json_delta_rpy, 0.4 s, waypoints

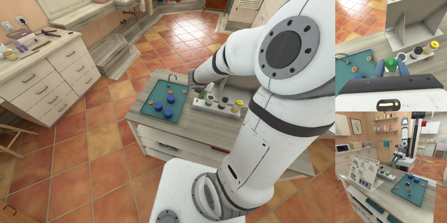R 548 108 1064, 65 -23 -72, -33 -95 1, 35. Camera -7 170 1551, 56 15 -81, 26 -96 0

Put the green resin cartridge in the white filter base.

{"arm": {"position": {"x": 32.7, "y": -62.3, "z": -11.5}, "grip": 0.28}}
